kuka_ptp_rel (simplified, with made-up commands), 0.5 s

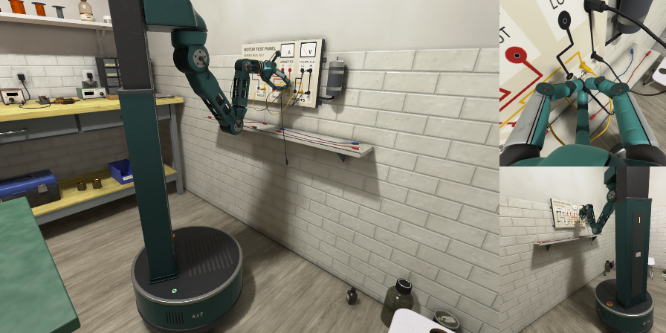R joints -29 30 140 -11 -82 142, 553 145 1045, 84 -16 -52, -48 -67 -57, 7, tips 0 -9 150, 11 6 152, -12 7 152. Torso joints 518. Base. Camera -40 -1054 1133, 30 88 -37, 95 -32 1

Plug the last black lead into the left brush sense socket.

PTP_REL {A1 3.71, A2 -3.57, A3 -2.97, A4 6.58, A5 7.16, A6 2.23}
GRIP(0.0)
SET_thumb({thumb_x 0.0, thumb_y 2.4, thumb_z -0.9})
SET_index({index_x -0.2, index_y 0.9, index_z 0.9})
